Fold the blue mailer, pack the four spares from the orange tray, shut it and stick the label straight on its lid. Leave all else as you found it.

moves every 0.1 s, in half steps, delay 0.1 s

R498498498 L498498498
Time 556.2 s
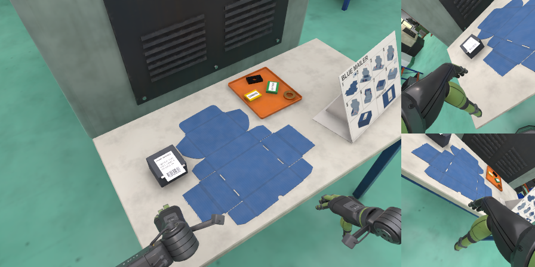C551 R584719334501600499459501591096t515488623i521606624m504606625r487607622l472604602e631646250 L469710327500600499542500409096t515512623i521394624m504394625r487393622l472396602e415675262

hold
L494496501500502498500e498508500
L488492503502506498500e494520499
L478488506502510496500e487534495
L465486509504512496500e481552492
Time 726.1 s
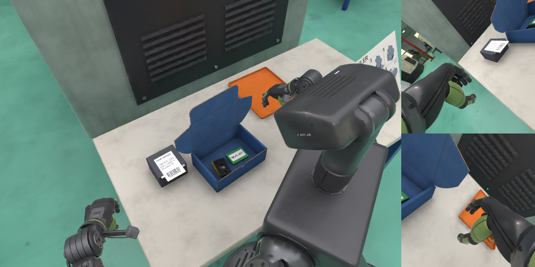C551 R560721456500600499434500575064t515507624i524586625m506586625r490540566l478539559e620710392 L422704334497599517515517403032t515477624i521430625m504430625r488429622l473427609e456672234

R516518561502536500500
R516518561502538500500
R516518561500538500500
R518518561500538500500
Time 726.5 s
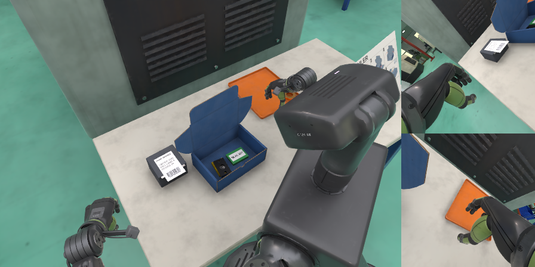C551 R563725470500600500457500590064t515507624i524586625m506586625r490540566l478539559e616712396 L422704334497599517515517403032t515477624i521430625m504430625r488429622l473427609e456672234

R518518561500538500500
R524520564502536500500
R535522567502534500500
R555524569502528500500
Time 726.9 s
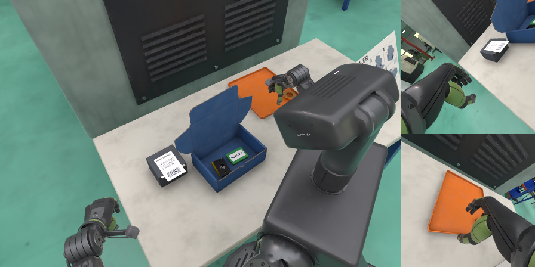C551 R566729481499600499481501598064t515507624i524586625m506586625r490540566l478539559e609713402 L422704334497599517515517403032t515477624i521430625m504430625r488429622l473427609e456672234

R571526566500518500500
R584526560502510500500
R583522550
R555512529
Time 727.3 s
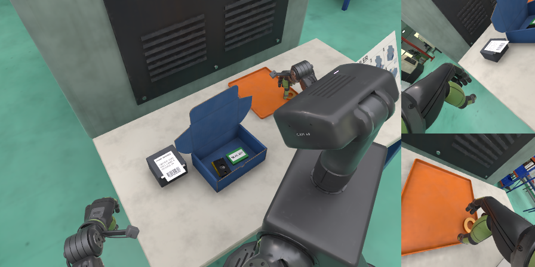C551 R581735498500600500499500600064t515507624i524586625m506586625r490540566l478539559e609711407 L422704334497599517515517403032t515477624i521430625m504430625r488429622l473427609e456672234

hold
hold
hold
hold
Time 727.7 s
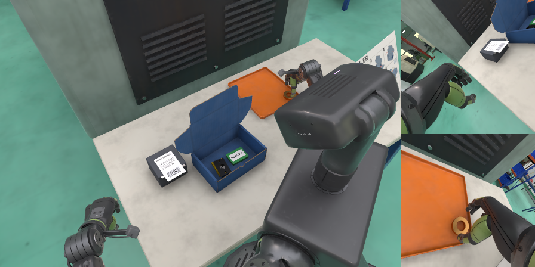C551 R588737502499600500499500600064t515507624i524586625m506586625r490540566l478539559e610709408 L422704334497599517515517403032t515477624i521430625m504430625r488429622l473427609e456672234

hold
hold
R500498498
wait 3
R500498498500496498500
R500500496500494496500
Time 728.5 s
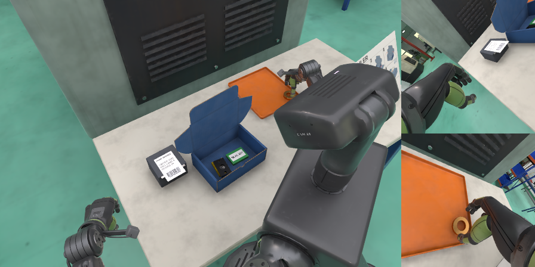C551 R587737502500600500499500600064t515507624i524586625m506586625r490540566l478539559e610709407 L422704334497599517515517403032t515477624i521430625m504430625r488429622l473427609e456672234

R502502496500492496500
R502502498500490498500
R502508498502486496500
R502514496501484494500
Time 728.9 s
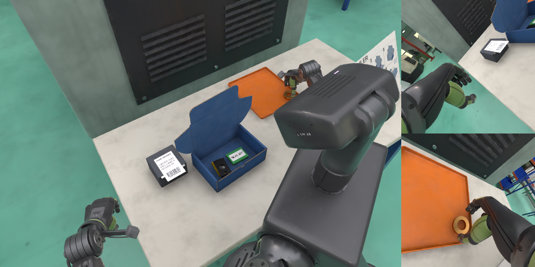C551 R588738501502600500493500600064t515507624i524586625m506586625r490540566l478539559e611709407 L422704334497599517515517403032t515477624i521430625m504430625r488429622l473427609e456672234

R502522496501488494500
R500524498
R500526498500500500500
R500522498
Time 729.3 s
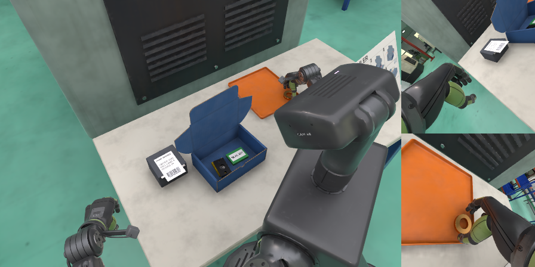C551 R588743501506600501485500599064t515507624i524586625m506586625r490540566l478539559e612709406 L422704334497599517515517403032t515477624i521430625m504430625r488429622l473427609e456672234

R500514498
hold
hold
Rt501500500
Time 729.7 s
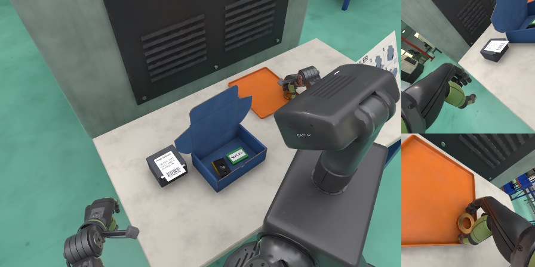C551 R588745501506600501485500599064t514507624i524586625m506586625r490540566l478539559e612709406 L422704334497599517515517403032t515477624i521430625m504430625r488429622l473427609e456672234

Rt501505500i500495500m500495500
R502502498
R502498498m500495500
Rt501505500i500495500m500495500
Rt500505500i500495500m500495500
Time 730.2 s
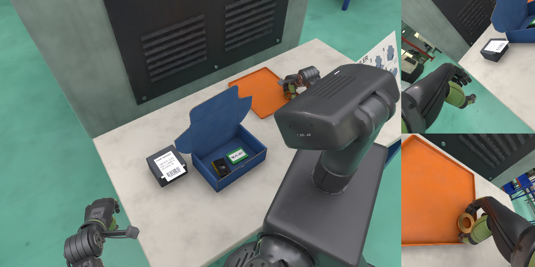C551 R588745501506600501485500599056t515510624i524582625m506581625r490540566l478539559e612709406 L422704334497599517515517403032t515477624i521430625m504430625r488429622l473427609e456672234

Ri500495500m500495500
Rt500499500i500495500m501500500
Rt500499500i500495500
Rt500505500i500499500m500497499l501500500
R502494498t501514499i499496499m499493498r500500498l501500498
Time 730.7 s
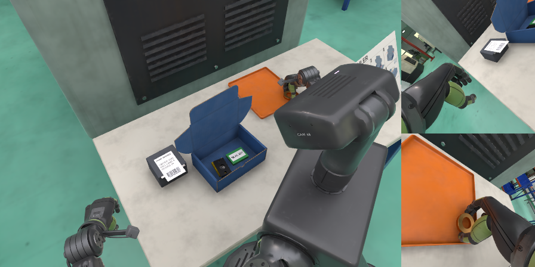C551 R588745501506600501485500599052t515510624i524577626m507579626r490540566l478539559e612709406 L422704334497599517515517403032t515477624i521430625m504430625r488429622l473427609e456672234

R500470498t501521498i499493499m499490498r500500497
R496442496t501520497i499491498l501500497
R474436484500506500500t501520497i499490499m500489498r500500497
R451452467500512500500r500500497l501501498
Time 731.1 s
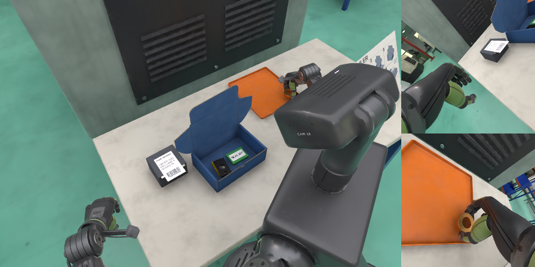C551 R588742501505600501485500599049t515513624i523577625m506578625r490540564l479539557e613708407 L422704334497599517515517403032t515477624i521430625m504430625r488429622l473427609e456672234

R429466451500514500500m500489497l500500498
R420472441500512500500i499490498r500500497l500500498
R429476430498498500500
R446474423498480502500r500501497l500501498
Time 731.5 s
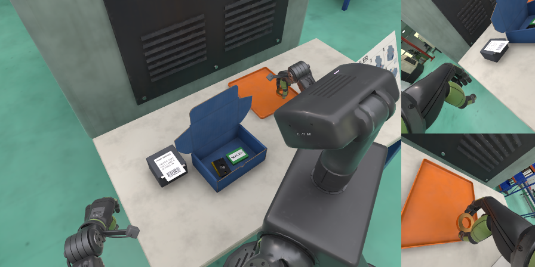C551 R574732492506600501494499600049t515513624i524576626m506577626r490540560l479539554e608711406 L422704334497599517515517403032t515477624i521430625m504430625r488429622l473427609e456672234

R467474425498468502500
R479476432498462502500
R484478435498460502500r499501498l500501499
R486478439498460502500
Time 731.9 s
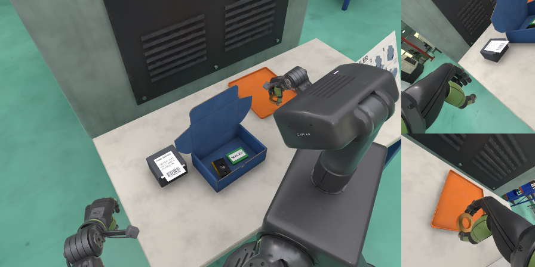C551 R565727476504600501475500597049t515513624i523576625m506577625r490541558l479540553e611713400 L422704334497599517515517403032t515477624i521430625m504430625r488429622l473427609e456672234

R486476439498460502500
R486478439498460502500
R486478439498462502500t500520497r500502499l500501499
R484478437498462502500
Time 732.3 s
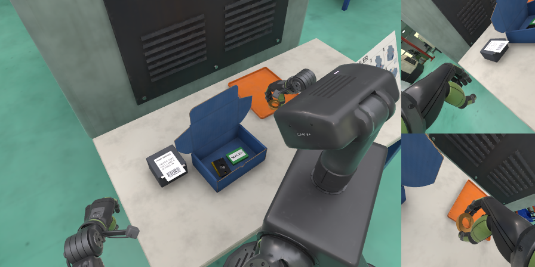C551 R561723464503600501448500585049t515513624i523576625m506577625r490542556l478541552e617712394 L422704334497599517515517403032t515477624i521430625m504430625r488429622l473427609e456672234

R482480441498462502500
R481482444498460502500
R479484448498462502500
R475486450500462500500
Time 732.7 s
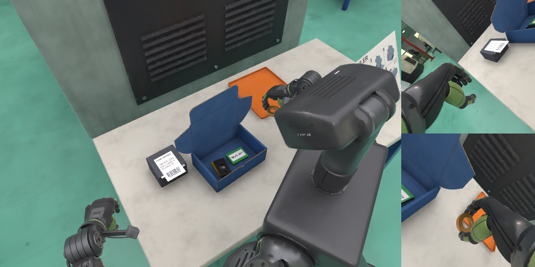C551 R557719451501600501426500567049t514513624i523576625m506577625r490543556l478542551e621710391 L422704334497599517515517403032t515477624i521430625m504430625r488429622l473427609e456672234

R471488453500462500500
R468490457498462500500
R464494461498462502500
R462496461500460502500
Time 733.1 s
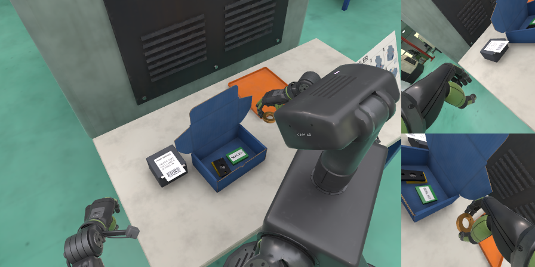C551 R551717441501600501410500544049t514513624i523576625m506577625r490543556l478542551e623708393 L422704334497599517515517403032t515477624i521430625m504430625r488429622l473427609e456672234

R460498464500462500500
R458498464500462500500
R459498466500462500500
R459498466500462500500
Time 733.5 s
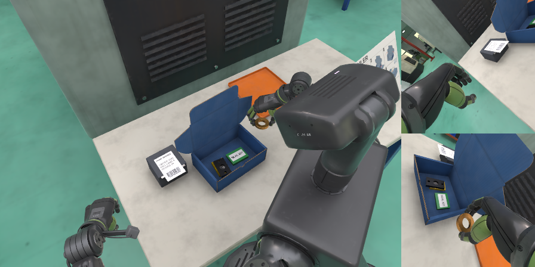C551 R543717433500600501401500516049t514513624i523576625m506577625r490543556l478542551e622707399 L422704334497599517515517403032t515477624i521430625m504430625r488429622l473427609e456672234

R459498466500462500500
R459498466498462502500
R459498466498462502500
R459498468500462500500
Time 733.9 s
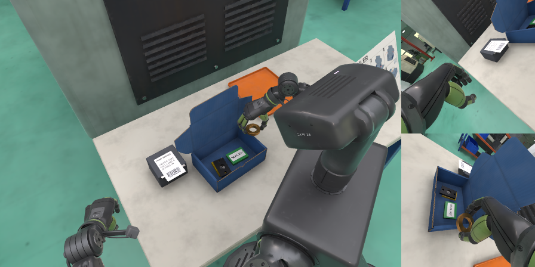C551 R533717426500600500401500487048t514513624i523576625m506577625r490543556l478542551e618704408 L422704334497599517515517403032t515477624i521430625m504430625r488429622l473427609e456672234

R459500466500462500500
R461506466500464502500
R465530471500468502500e467510513
R472556477500474502500
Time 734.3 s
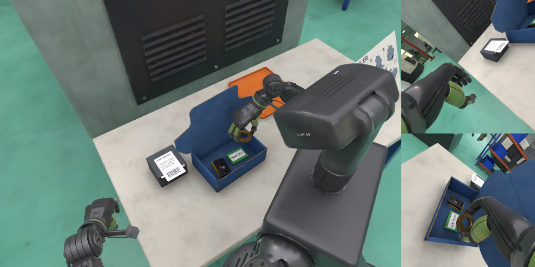C551 R524718419500600500408501460048t514513624i523576625m506577625r490543556l478542551e610702417 L422704334497599517515517403032t515477624i521430625m504430625r488429622l473427609e456672234

R485578485500486502500
R495586494
R502568500500500500500
R502540500
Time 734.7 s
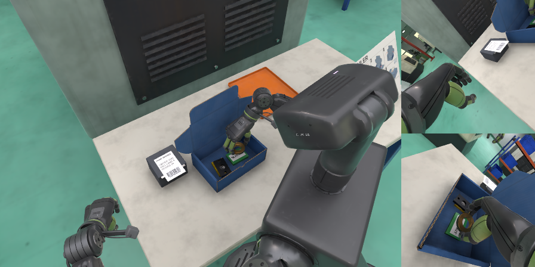C551 R520732415500600500414500449048t514513624i523576625m506577625r490543556l478542551e608706413 L422704334497599517515517403032t515477624i521430625m504430625r488429622l473427609e456672234

R502516500
hold
hold
hold
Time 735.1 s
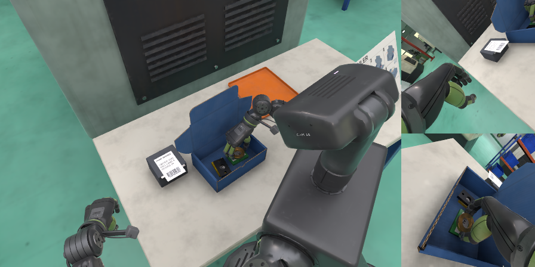C551 R520740416500600500414500449048t514513624i523576625m506577625r490543556l478542551e609707411 L422704334497599517515517403032t515477624i521430625m504430625r488429622l473427609e456672234

hold
Rt502520497
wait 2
R502500500t501510499i499495499m500495499
R502498500t499500500i500499500m500499500
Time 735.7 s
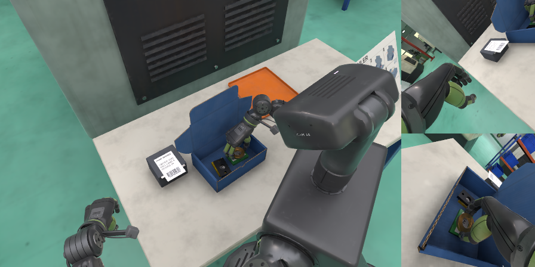C551 R520740416500600500414500449049t514513624i523576625m506577625r490543556l478542551e609707411 L422704334497599517515517403032t515477624i521430625m504430625r488429622l473427609e456672234

R502482500t500498500i500502500m500502500
R502458498t500496500i500504500m500504500
R504430498t500493500i500511500m500510500r500499502l500499501e490486523
R506412499t500495500r500496504l501497503e487480531
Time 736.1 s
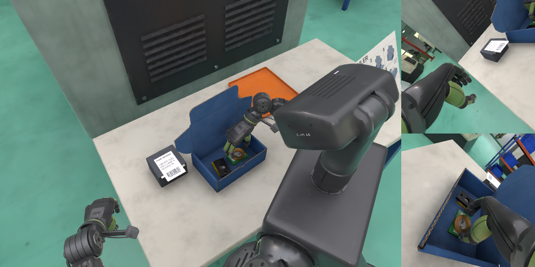C551 R520736416500600500414500449053t514510624i523578625m506579625r490543556l478542551e609706413 L422704334497599517515517403032t515477624i521430625m504430625r488429622l473427609e456672234

R514408503501506494500r500499505l500498504e488472541
R526414503505512485500t501500500r500499503l501498506e490462545
R539432504508518479500t501501500r500501505e496458543
R543450508510520475500l501500504e502458538
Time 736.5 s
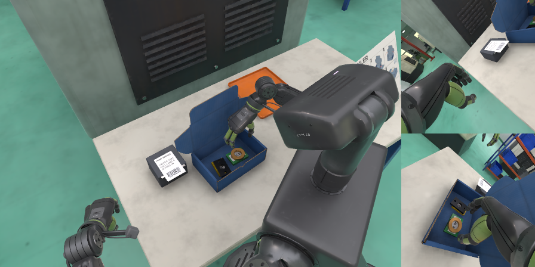C551 R523718416505600502412505453067t514505624i524587625m506587626r490541560l478539555e607701421 L422705334497599517515517403032t515477624i521430625m504430625r488429622l473427609e456672234

R545460508509522473500e508448539
R545462508510522475500r500500502e516428543
R545462510510522475500l500500501e520418542
R543466508508520475500r500499501e520412538
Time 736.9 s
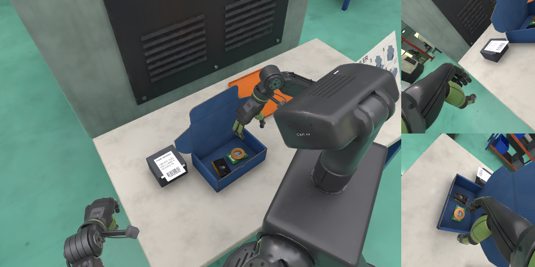C551 R532709418521597507408523467066t515506624i524587625m506588626r490541564l479539559e609689429 L422704334497599517515517403032t515477624i521430625m504430625r488429622l473427609e456672234

R527478505505512485500r500499501e512442521
R510492501e505480506
hold
R502498498500500500500
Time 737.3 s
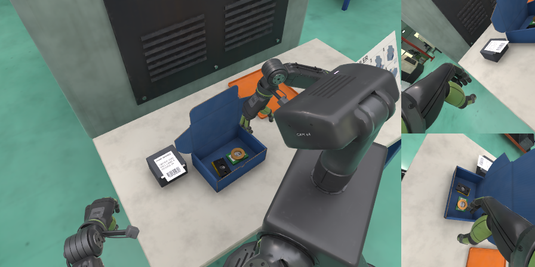C551 R539703420535593509409536479066t515506624i524587625m506588626r490540566l478539560e612677434 L422704334497599517515517403032t515477624i521430625m504430625r488429622l473427609e456672234

hold
B499500499
B495499491
B486496477
B476494460
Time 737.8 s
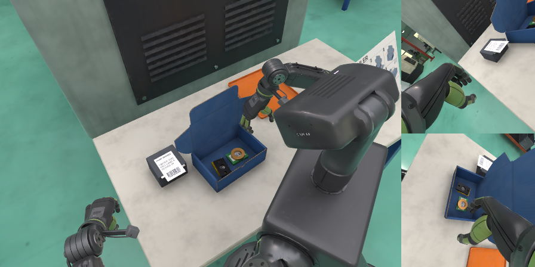C551 R540703420536593508409537480066t515506624i524588625m506588626r490540566l478539560e613677433 L422705335498599517515517403032t515477624i521430625m504430625r488429622l473427609e456672235

B467493446
B462492436
B458491431
B458491431
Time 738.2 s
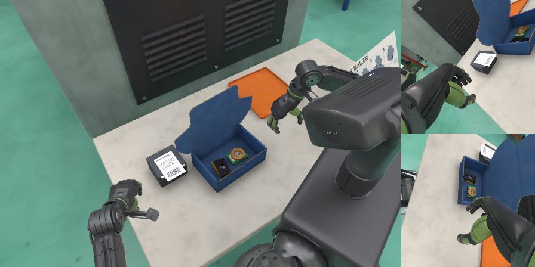C551 R563703417536593504407537491066t515506625i524588625m506588626r490540566l478539560e643677419 L436704348500599517502517402032t515477624i521430625m504430625r488429622l473427609e457672246

B461492435
B467493443
B474494457
B483496472
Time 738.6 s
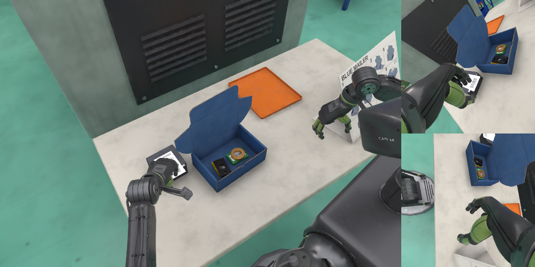C551 R604703406536593496407536512066t515506625i524588625m506588626r490540566l478539560e676677395 L465704366503599517481517403032t515477624i521430625m504430625r488429622l473427609e461672261

B493499488
hold
hold
hold
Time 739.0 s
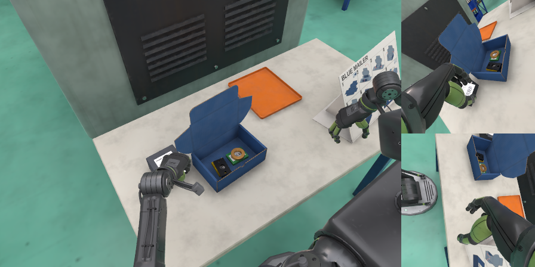C551 R613703402536593494408536516066t515506624i524588625m506588626r490540566l478539560e685677387 L471704369504599517476517404032t515477624i521430625m504430625r488429622l473427609e463672264

hold
hold
hold
hold
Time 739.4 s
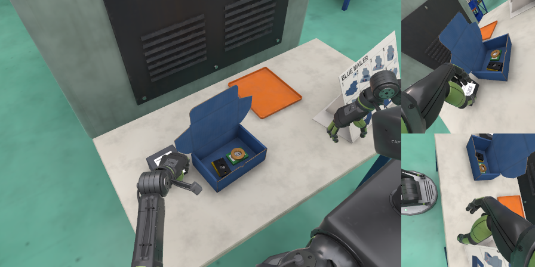C551 R612703402536593494408536516066t515506624i524588625m506588626r490540566l478539560e684677387 L471704369504599517476517404032t515477624i521430625m504430625r488429622l473427609e463672264

hold
hold
hold
Rt500498500i500503501m500501500r500500501
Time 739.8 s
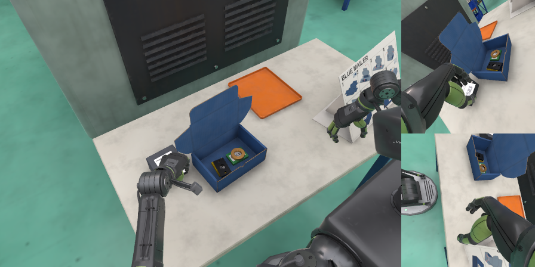C551 R612703402536593494408536516066t515506625i524588625m506588626r490540566l478539560e684677387 L470704369504599517476517404032t515477624i521430625m504430625r488429622l473427609e463672264

Rt500492500i499508501m500506500r500497512l501498505
Rt500486500i498514500m499512501r498512541l501500525
Rt500484499i498513499m498516500r496539553l497524546
Ri498509498m498513499r497565541l492559539
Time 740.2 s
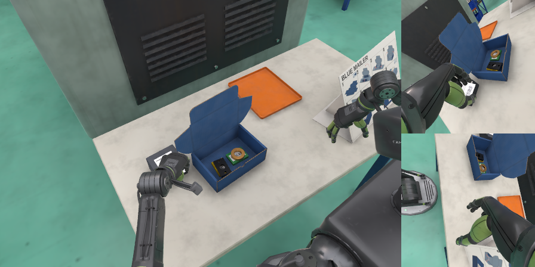C551 R612703402536593494408536516088t515495625i522600626m506596626r489541594l480536576e684677387 L471704369504599517476517404032t515477624i521430625m504430625r488429622l473427609e463672264

Rr500549517l492562517
Rr501525501l497538498
Rr501512498l500514494
R496496498t500510501i500495501m500493500r500500498l501495502 L500498498500500498500t500502500i500498500m500498500r500498500l500498500
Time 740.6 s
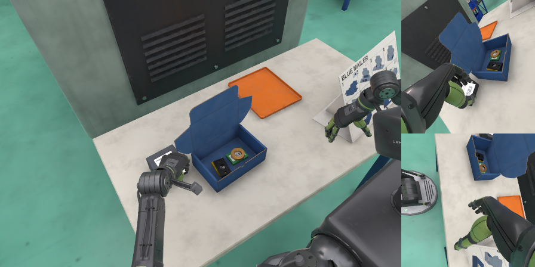C551 R612703402536593494408536516096t515489623i521605624m504606625r488599623l472599605e684677387 L470704369504599517476517404032t515477624i521430625m504430625r488429622l473427609e463672264

R470488499501506506500t500517501i500488501m500487500r500492499l500490504 L496494504501494492500
R442478502503512514500i500486501m500487500l500488504e482466538 L491488513500490484500
R424472501504514518500t500513500i500489500m500488500r500489500l499494501e466476547 L488486517502488478500
R412470502504516520500t500507500i500489500m500488500r500489500 L486486519501484474500
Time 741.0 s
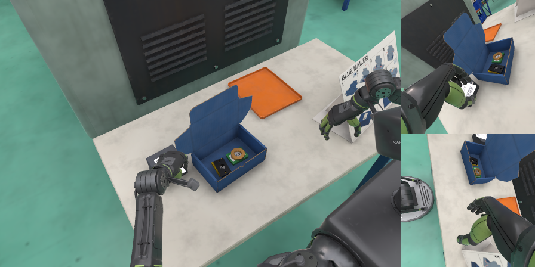C551 R603700403530595494407531522073t515504624i521592626m504593625r488593622l473585610e682673392 L470703371511598517482519403036t515479624i521428625m504428625r488428622l473426609e463673266

R402466503504518524500i500501500m500499500r500495500l499505499 L484486520501482472500
R398464502504518524500t500509500i500498500m500499500r500496500l499503498 L484482522501484470500
R400464502504518524500t500502500i500496500m500496500r500497500l500502498 L486482521501484470500
R400464502504518524500i500497499m500495500l500500499 L486484521501484472500
